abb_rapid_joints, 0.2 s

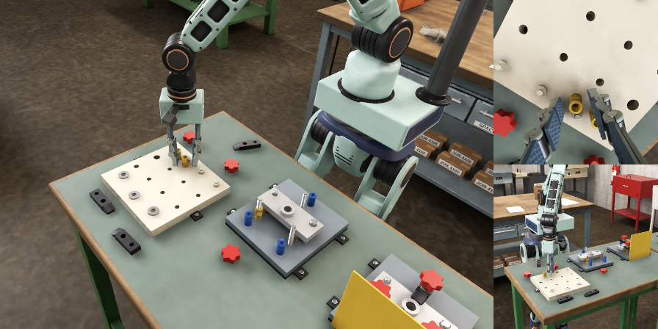R joints 6 42 -24 105 25 39 -94, 471 -204 911, 0 -1 -100, 76 -65 0, 37. Torso joints 423. Base. Camera 907 434 1543, -55 -53 -65, -73 68 7
MoveAbsJ [5.9,41.9,-24.2,105.1,25.3,38.5,-94.0], vmax, fine, tool0;
g_MoveTo 36.9;
Set_torso [423.3];
Set_base [0.0,0.0,0.0];

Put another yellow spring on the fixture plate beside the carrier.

MoveAbsJ [6.1,41.8,-24.0,105.0,25.5,38.6,-94.2], vmax, fine, tool0;
Set_base [-0.1,0.0,0.0];
